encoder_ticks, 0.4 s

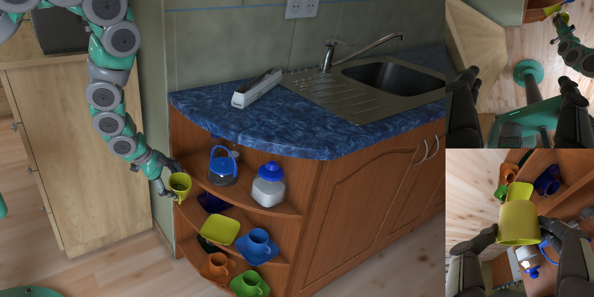R joints 8 17 10 36 20 -17 -71, 559 -365 282, 48 -32 -82, 82 50 29, 59, tips 0 -40 145, 12 35 146, -12 38 146. L joints -24 8 -5 16 9 31 90, 528 -78 719, 0 0 -100, -47 -88 0, 126, tips 0 75 145, 12 -74 147, -12 -74 147. Camera 1 -908 928, 69 47 -55, 58 -81 5
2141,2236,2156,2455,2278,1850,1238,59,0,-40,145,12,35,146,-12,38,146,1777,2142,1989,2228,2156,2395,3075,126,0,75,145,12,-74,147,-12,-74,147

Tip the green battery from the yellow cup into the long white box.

2168,2185,2175,2451,2410,1914,1249,44,0,-5,135,12,9,140,-12,9,139,1777,2141,1989,2229,2155,2395,3075,126,0,75,145,12,-74,147,-12,-74,147
